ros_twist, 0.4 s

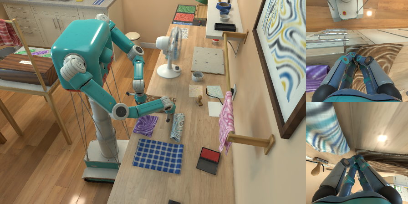R 552 -96 935, 22 54 -82, -67 69 27, 0, tips 0 -5 125, 7 0 128, 0 7 128, -5 0 127. L 338 -55 937, 3 19 -98, -61 78 14, 0, tips 0 2 123, 9 0 126, 0 -8 128, -8 0 125. Base. Camera 507 -1156 2011, -6 72 -69, 100 7 -1

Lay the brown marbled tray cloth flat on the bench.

right_twist: {linear: {x: -0.002, y: -0.005, z: -0.004}, angular: {x: -0.02, y: 0.00, z: 0.00}}
right_gripper: {position: 0.000}
right_thumb: {thumb_x: 0.000, thumb_y: 0.000, thumb_z: 0.000}
right_index: {index_x: 0.000, index_y: 0.000, index_z: 0.000}
right_middle: {middle_x: 0.000, middle_y: 0.000, middle_z: 0.000}
right_ring: {ring_x: 0.000, ring_y: 0.000, ring_z: 0.000}
left_twist: {linear: {x: 0.000, y: -0.006, z: -0.006}, angular: {x: 0.00, y: 0.00, z: 0.00}}
left_gripper: {position: 0.000}
left_thumb: {thumb_x: 0.000, thumb_y: 0.000, thumb_z: 0.000}
left_index: {index_x: 0.000, index_y: 0.000, index_z: 0.000}
left_middle: {middle_x: 0.000, middle_y: 0.000, middle_z: 0.000}
left_ring: {ring_x: 0.000, ring_y: 0.000, ring_z: 0.000}
cmd_vel: {linear: {x: 0.000, y: 0.000}, angular: {z: 0.000}}
